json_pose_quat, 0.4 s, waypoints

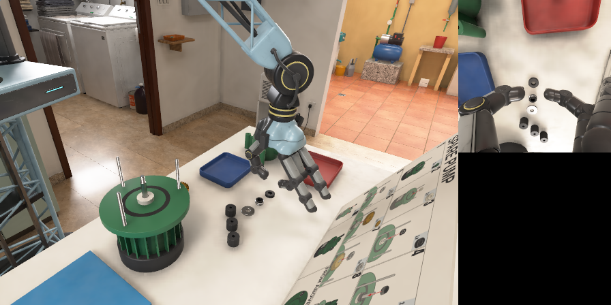R 809 174 46, 0 0 -100, 92 -39 0, 33, tips 0 -29 158, 30 125 157, 0 27 160, -30 123 159. Base. Camera 896 -412 467, -29 81 -51, 94 35 3
{"arm": {"position": [0.809, 0.174, 0.046], "rotation": [0.001, -0.833, -0.554, -0.001], "gripper": 0.033, "thumb": [0.000, -0.029, 0.158], "index": [0.030, 0.125, 0.157], "middle": [0.000, 0.027, 0.160], "ring": [-0.030, 0.123, 0.159]}, "base": [0.000, 0.000, 0.000]}

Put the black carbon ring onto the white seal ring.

{"arm": {"position": [0.808, 0.173, 0.017], "gripper": 0.029, "thumb": [0.000, -0.027, 0.157], "index": [0.030, 0.123, 0.159], "middle": [0.000, 0.023, 0.159]}, "base": [0.000, 0.000, -0.001]}
